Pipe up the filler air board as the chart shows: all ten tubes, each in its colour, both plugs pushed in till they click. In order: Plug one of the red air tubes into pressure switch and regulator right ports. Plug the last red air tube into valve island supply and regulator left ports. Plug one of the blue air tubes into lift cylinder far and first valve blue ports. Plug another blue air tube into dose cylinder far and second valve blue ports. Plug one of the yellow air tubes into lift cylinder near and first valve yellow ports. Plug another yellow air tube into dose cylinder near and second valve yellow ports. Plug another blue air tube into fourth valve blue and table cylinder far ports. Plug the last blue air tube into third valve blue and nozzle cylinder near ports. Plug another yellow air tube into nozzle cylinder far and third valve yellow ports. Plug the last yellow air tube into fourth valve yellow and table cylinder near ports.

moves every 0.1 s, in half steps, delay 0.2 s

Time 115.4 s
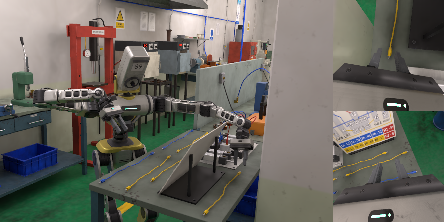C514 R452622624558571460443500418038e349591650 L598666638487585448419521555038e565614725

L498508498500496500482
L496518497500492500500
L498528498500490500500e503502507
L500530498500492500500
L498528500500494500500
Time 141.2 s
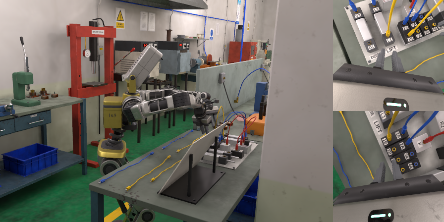C514 R562655733525594523577496436038e522587654 L584653778529585455410509458038e507611839

R456506477469494523500 L467504534530516502500e493472507
R456506477472494521500e504486533 L467502532533518500500e493470505
R457506478472496521500 L471504533535518501500e496472499
R459506478472496521500 L474506532534516503500e499476496
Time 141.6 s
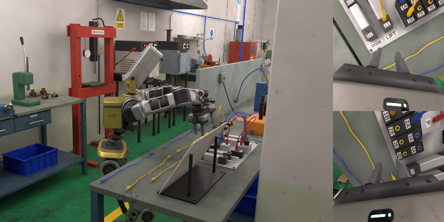C514 R553656728510599505579495440038e522584660 L578654784524592470406515470038e505605841

R463508481474496519500 L477508532534516503500
R465506483476496518500 L479506533534518503500
R465506483477496516500 L484508531532518502500
R467506483479496516500 L488508530533516500500
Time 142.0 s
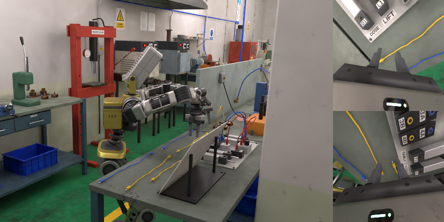C514 R545657724495599485582495443038e524583667 L573655792521598492403520488038e504601840

R469506484479498516500 L492510531535516501500
R470506484479498516500 L498510532534518503500
R470506484481496515500e505500527 L502510531534518503500
R472506484481496515500 L505510529535516501500
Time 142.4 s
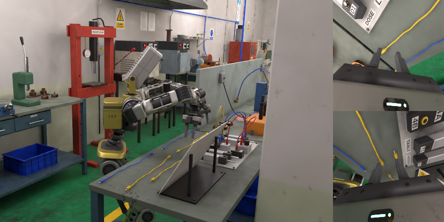C514 R537659720483593467584496446038e526584672 L571657799520596517402519508038e506599838

R472504486481496515500 L507510528535516501500
R472506486481498515500 L511508527535518501500
R474504487481498513500 L514508523533518500500e513488474
R476502487483496513500 L516506521533516500500e514490472
